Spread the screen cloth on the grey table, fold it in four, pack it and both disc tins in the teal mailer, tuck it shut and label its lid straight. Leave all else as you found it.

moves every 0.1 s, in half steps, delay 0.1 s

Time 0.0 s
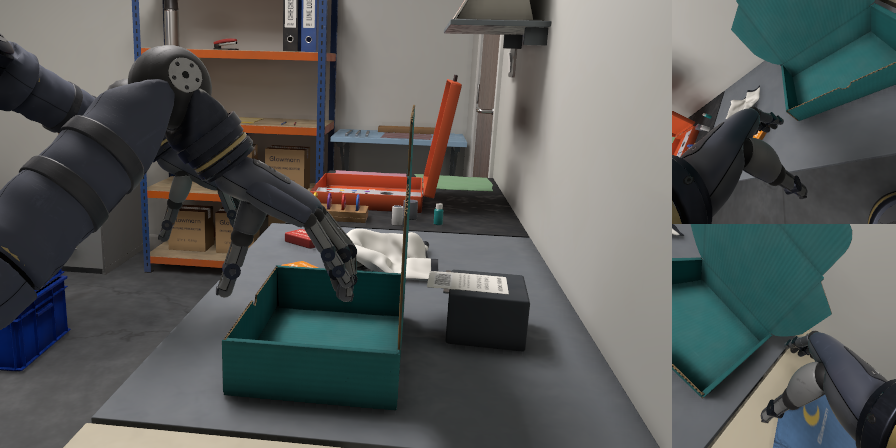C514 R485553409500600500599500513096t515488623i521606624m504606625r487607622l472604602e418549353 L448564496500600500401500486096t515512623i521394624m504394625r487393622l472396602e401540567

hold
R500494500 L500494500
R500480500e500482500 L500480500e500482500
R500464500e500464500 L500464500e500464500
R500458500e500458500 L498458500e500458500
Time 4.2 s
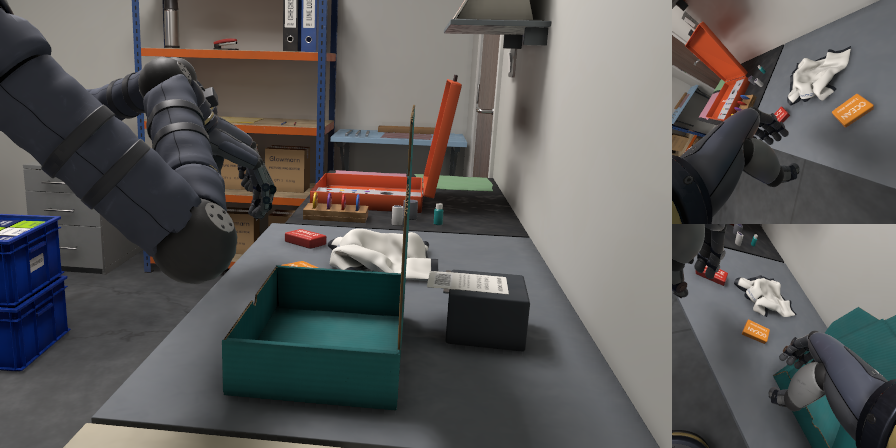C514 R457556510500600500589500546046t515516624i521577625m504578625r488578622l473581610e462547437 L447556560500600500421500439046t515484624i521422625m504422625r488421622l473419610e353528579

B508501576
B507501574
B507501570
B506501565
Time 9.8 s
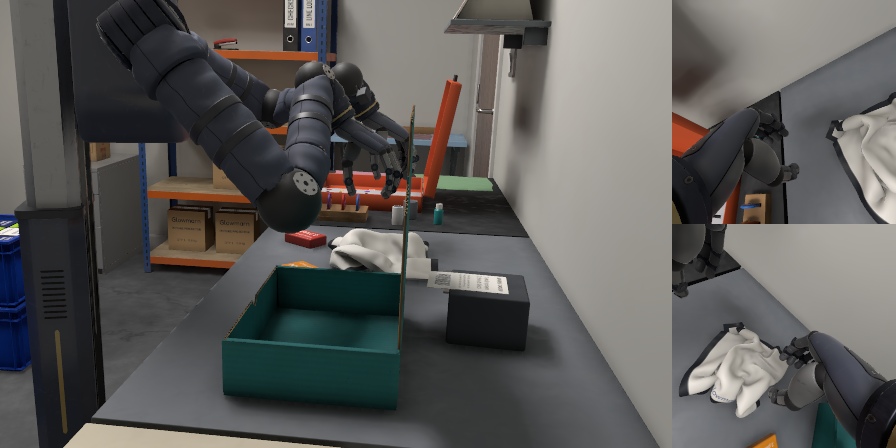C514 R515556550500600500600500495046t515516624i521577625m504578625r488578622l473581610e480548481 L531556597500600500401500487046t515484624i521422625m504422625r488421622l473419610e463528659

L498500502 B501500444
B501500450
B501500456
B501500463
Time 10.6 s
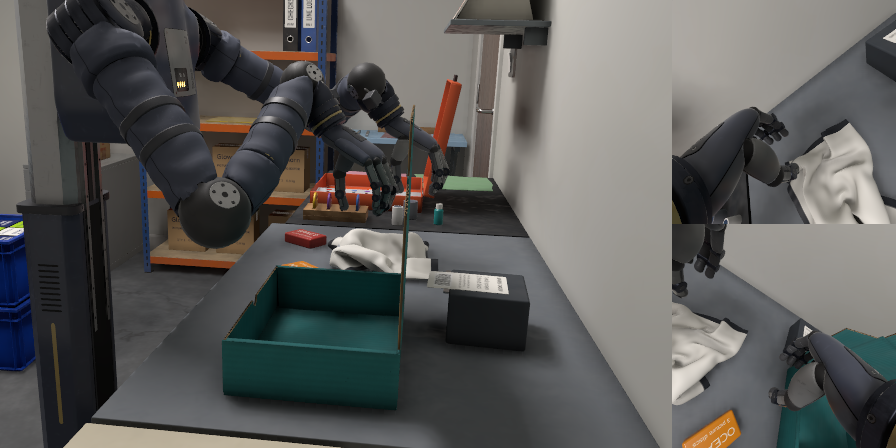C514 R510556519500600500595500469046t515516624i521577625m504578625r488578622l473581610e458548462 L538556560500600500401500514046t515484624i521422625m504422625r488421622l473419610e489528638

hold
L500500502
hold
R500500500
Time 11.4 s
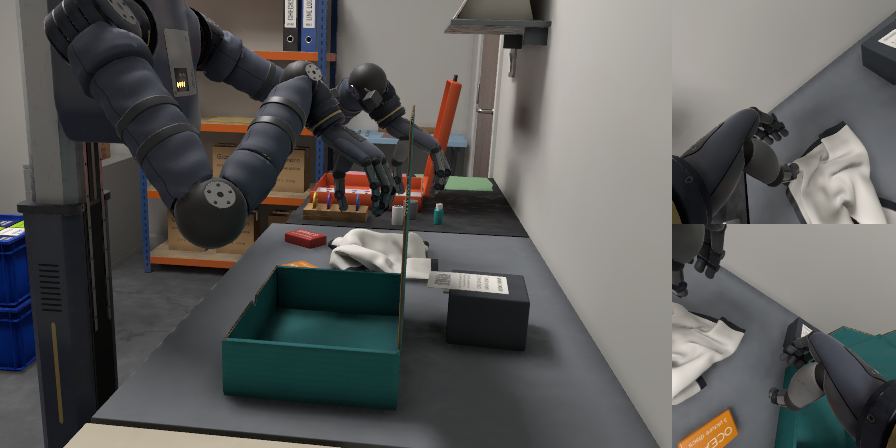C514 R510556518500600500595500468046t515516624i521577625m504578625r488578622l473581610e457547462 L538556559500600500401500515046t515484624i521422625m504422625r488421622l473419610e490528638

L496584491
L498592488
L496594489
L497584493e482528493
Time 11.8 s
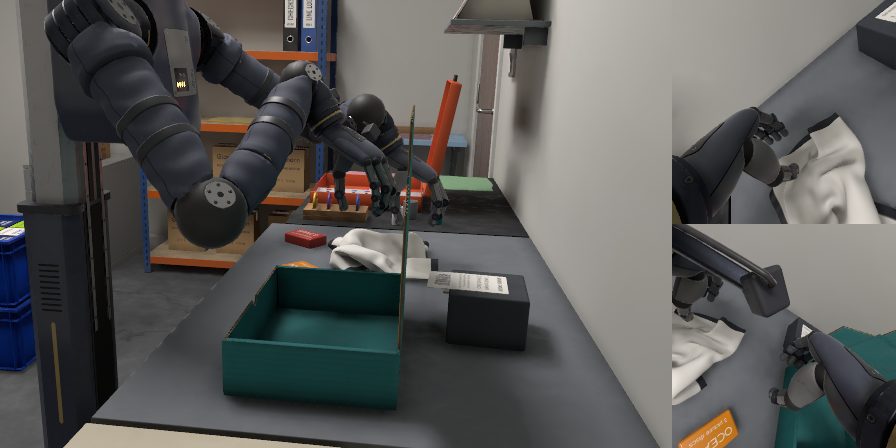C514 R510556518500600500595500468046t515516624i521577625m504578625r488578622l473581610e457547462 L538573557500600500401500515046t515484624i521422625m504422625r488421622l473419610e486535637

L497562496e487518496
L500542498e491512498
L499532504
L500526512
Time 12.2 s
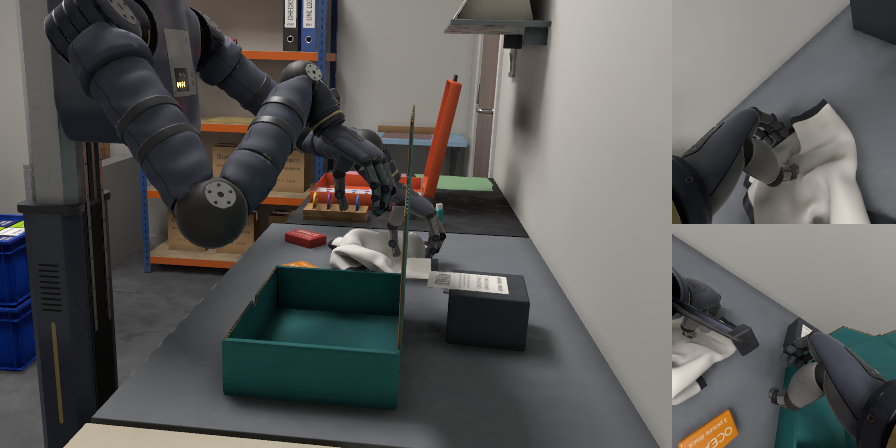C514 R510556518500600500595500468046t515516624i521577625m504578625r488578622l473581610e457548462 L537588556500600500401500515046t515484624i521422625m504422625r488421622l473419610e483540635

L503514528
L505506546
L506506554500498502500t499501500
L506506556
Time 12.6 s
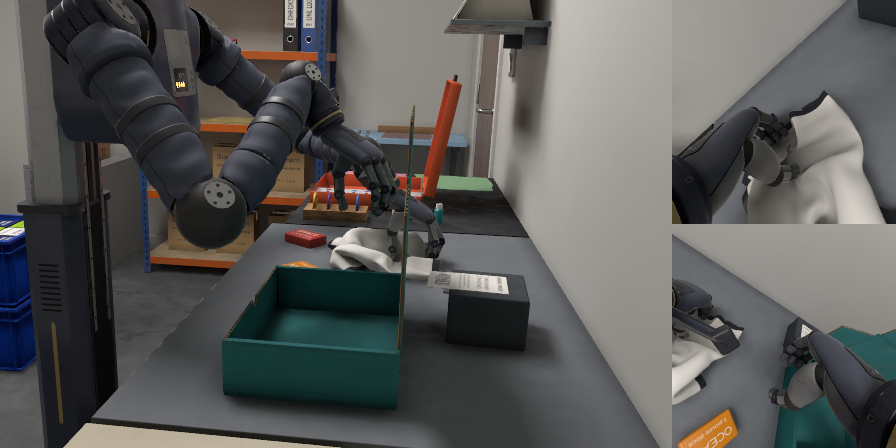C514 R510556518500600500595500468046t515516624i521577625m504578625r488578622l473581610e457548462 L538591563501600500401501515046t516484624i521423625m504422625r488421622l473419610e480540642

L506506554i500499500
R503502504 L506506554
R517510517500502500500 L506506554t498500500e487482539
R535518534500506500500 L506506556
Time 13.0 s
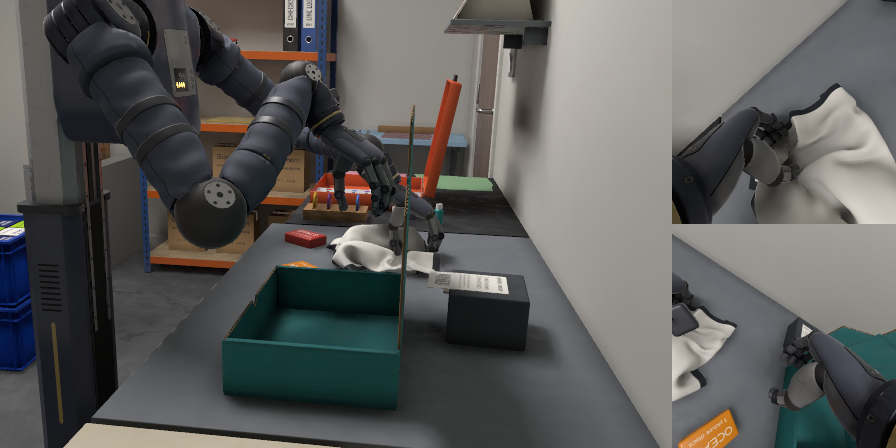C514 R510556518500600500595500468046t515516624i521577625m504578625r488578622l473581610e458548463 L540591574501600500401501514047t516484624i521422625m504422625r488421622l473419610e477537650

R548526550500508500500 L508506555m499499501
R554532559500508500500 L508504553t499500501
R558532560500508500500 L505492548
R558532560500508498500 L503476540
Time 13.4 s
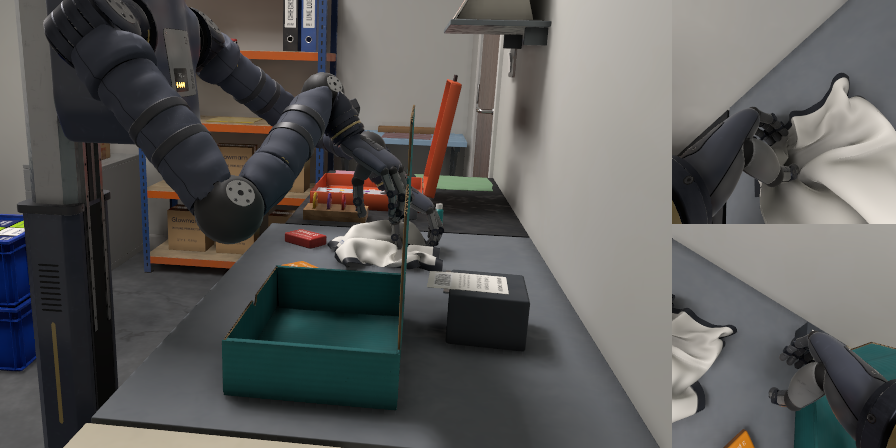C514 R519562528500600500593500463046t515516624i521577625m504578625r488578622l473581610e463548472 L542590583501600500401501514047t515484624i521422625m504422625r488421622l473419610e474534656

R558534560500510498500 L504450532
R556532561500510498500e526486564 L502430530500496500500t501500499i500501500
R551528556502508498500 L502432544500492500500m501501499
R546526548502506498500 L501448559500490500500
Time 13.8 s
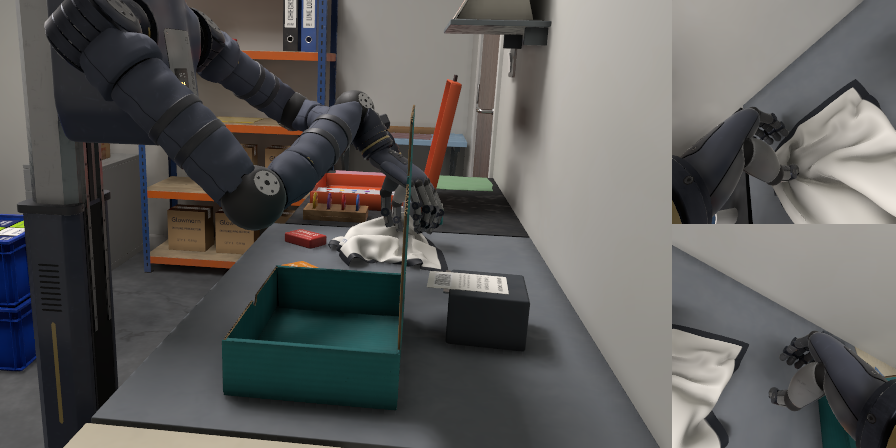C514 R533569541499600499590500457046t515516624i521577625m504578625r488578622l473581610e469547487 L542581591500600500401500513048t514484625i521422625m503421626r488421622l473419610e473528662

R536522538500506500500 L502464555500490500500
R526514528e515482528 L501476538500492500500
R515506514502502498500e512486508 L502488520
hold
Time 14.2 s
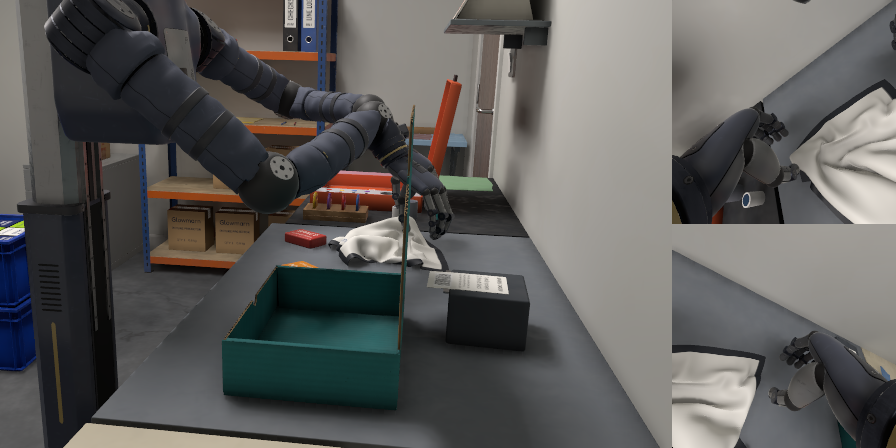C514 R541574550500600499588500453046t515516624i521577625m504578625r488578622l473581610e473542497 L543572603501600500400501506047t515484624i521422625m504423625r488421622l473419610e469522669

L500498498
hold
hold
hold
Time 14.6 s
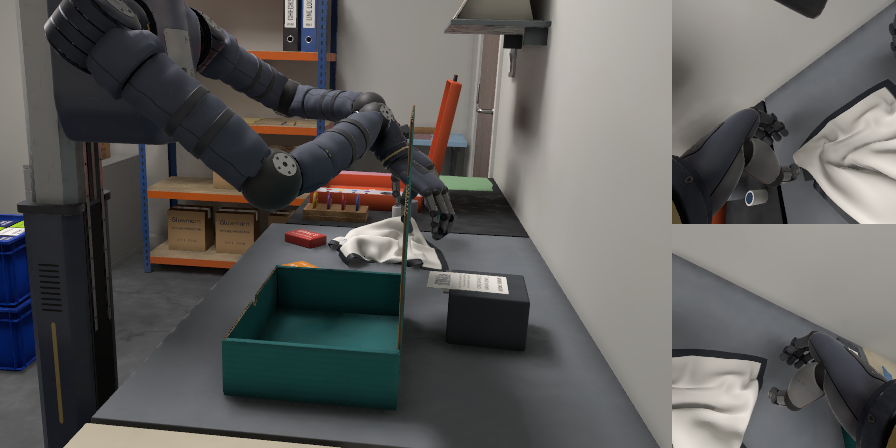C514 R542574550500600500588500453046t515516624i521577625m504578625r488578622l473581610e473542497 L543571603500600500400500506047t515484624i521422625m504423625r488421622l473419610e469522669

R504522511e509490502
R508544523e515482505
R509556527e517480513
R509556527e513480516
